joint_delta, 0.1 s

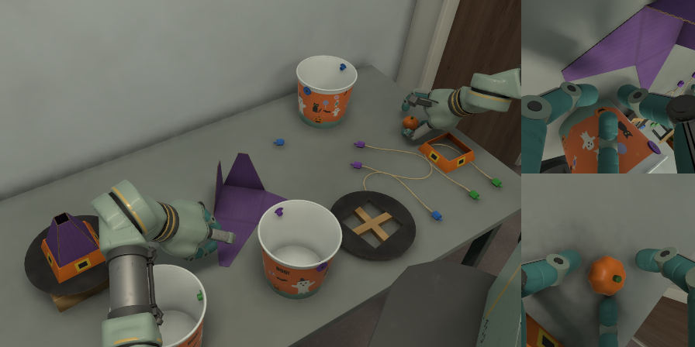R joints 61 110 -98 112 -152 31 -55, 310 -669 825, 56 -32 -77, -11 -94 32, 54, tips 0 -35 147, 30 18 147, -30 18 147. L joints 68 4 -62 64 -117 97 -29, 525 -127 868, -23 -60 -77, 67 -67 32, 20, tips 0 18 147, 16 -9 147, -15 -9 146. Torso joints 307. Base. Camera 218 332 1594, 31 -63 -72, -89 -46 2

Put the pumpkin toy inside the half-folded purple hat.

R501497498497498501501478t500512500i489494500m511494500 L500500500500500500500501t500500500i500500500m500500500 B500500500
